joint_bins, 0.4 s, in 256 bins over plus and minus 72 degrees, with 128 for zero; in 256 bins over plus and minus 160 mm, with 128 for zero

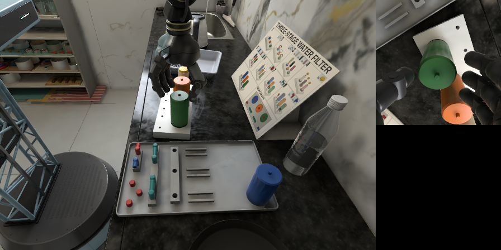R joints 26 39 21 113 -24 31 -134, 655 -94 159, 1 1 -100, -82 58 0, 68, tips 0 -47 176, 30 44 178, 0 44 178, -30 44 178. Torso joints 626. Base. Camera 618 -618 516, 9 72 -69, 99 -10 3

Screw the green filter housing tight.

134 133 136 127 115 130 93 113 128 128 128 128 128 128 128 128 128 128 128 128 128 128 128 128
